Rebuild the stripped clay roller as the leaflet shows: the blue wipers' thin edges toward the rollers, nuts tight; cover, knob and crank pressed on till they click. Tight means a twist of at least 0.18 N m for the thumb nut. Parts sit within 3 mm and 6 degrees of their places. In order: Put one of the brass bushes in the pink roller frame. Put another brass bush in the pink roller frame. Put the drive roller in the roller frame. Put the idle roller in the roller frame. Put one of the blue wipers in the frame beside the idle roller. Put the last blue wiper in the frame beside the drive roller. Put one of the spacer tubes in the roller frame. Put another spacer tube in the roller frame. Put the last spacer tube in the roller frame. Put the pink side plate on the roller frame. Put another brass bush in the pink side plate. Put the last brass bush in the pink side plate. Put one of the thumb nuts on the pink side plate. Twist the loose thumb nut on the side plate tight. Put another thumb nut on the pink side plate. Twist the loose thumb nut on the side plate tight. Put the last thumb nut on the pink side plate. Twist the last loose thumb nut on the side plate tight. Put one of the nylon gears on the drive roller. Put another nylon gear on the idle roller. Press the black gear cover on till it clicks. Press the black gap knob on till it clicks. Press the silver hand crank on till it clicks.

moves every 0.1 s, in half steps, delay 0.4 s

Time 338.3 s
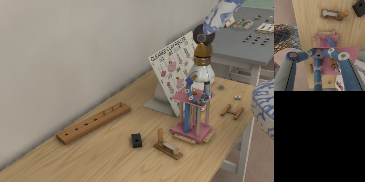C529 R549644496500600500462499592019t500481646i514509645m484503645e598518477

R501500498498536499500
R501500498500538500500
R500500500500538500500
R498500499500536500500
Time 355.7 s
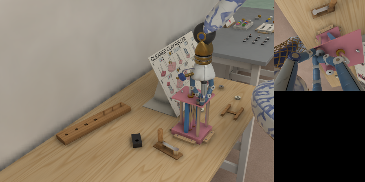C529 R550643496501600499505501600011t500482648i494506638m488495644e598518475

R491510503502522501500
R491510503501532503500
R492510505499536502500
R493510503500536500500
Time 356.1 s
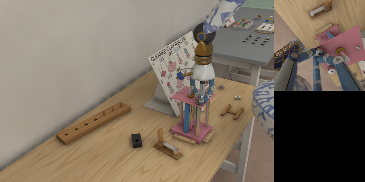C529 R550643496500600500515500599012t500481648i495506639m486497645e598519474

R493510503502536501500
R493510503502536501500
R493510503502536501500
R493512503502536501500
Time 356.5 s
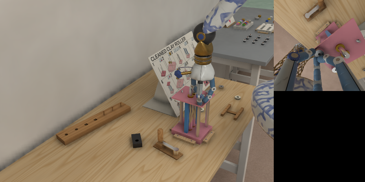C529 R549643496500600500535500594013t500480648i494506639m484501647e598519473

R493512503500538500500t500506498e488510482
R493512503500538500500
R493512503502536501500
R493512503502536501500
